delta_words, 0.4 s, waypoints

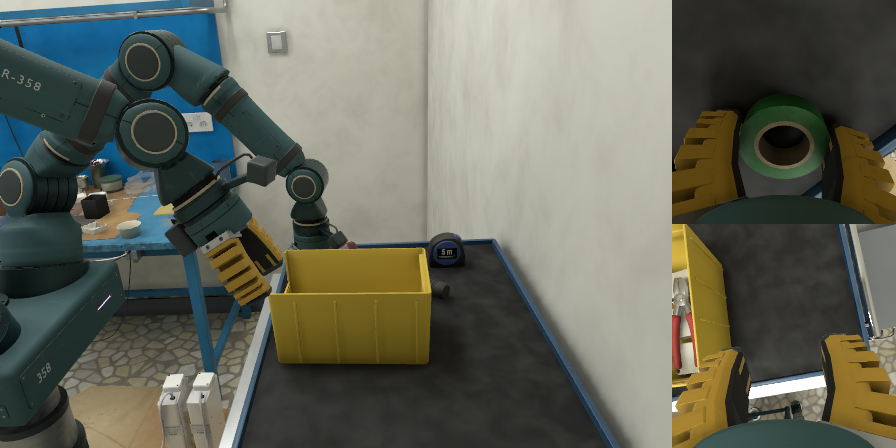R -104 281 542, 51 86 -5, -9 -1 -100, 51. L -71 483 919, 0 100 0, -88 0 -47, 56. Camera 499, -2 38 93, 100 6 0

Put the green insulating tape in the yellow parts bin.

R right 0 cw 1 close 1 L right 2 up 47 near 10 tipaway 0 close 10
